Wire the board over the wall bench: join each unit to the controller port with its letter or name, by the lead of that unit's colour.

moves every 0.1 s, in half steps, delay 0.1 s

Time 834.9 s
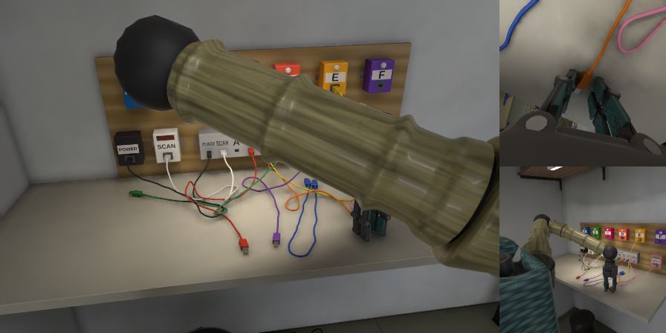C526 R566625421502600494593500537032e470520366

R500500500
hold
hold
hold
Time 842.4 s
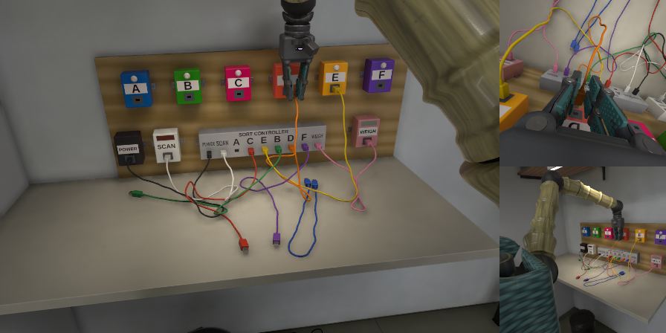C526 R528562489499600506401500487017e513465372

hold
hold
hold
hold
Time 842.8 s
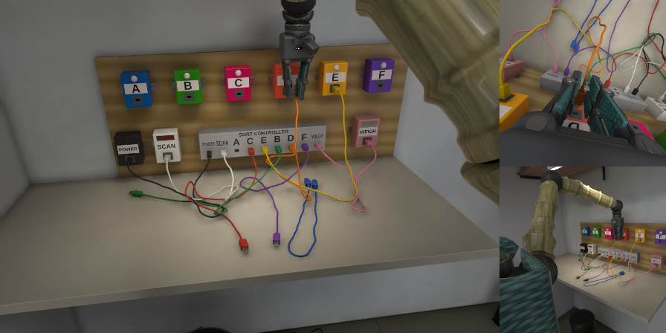C526 R528562489499600506401500487017e513465372

R500496496
R499498498
R500500504
R499500507
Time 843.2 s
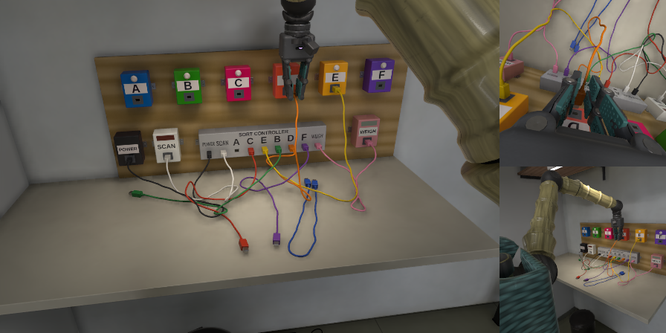C526 R527562488499600506401500487017e513465372

R497500508
R497498508
R497498508
R497498508
